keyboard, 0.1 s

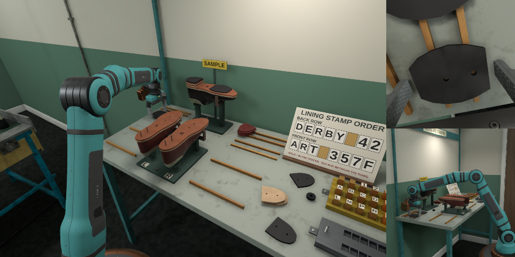R -248 588 1160, -2 100 0, -59 -1 -81, 105. Camera 611, -4 52 85, 100 7 0

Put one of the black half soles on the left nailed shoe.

> x17
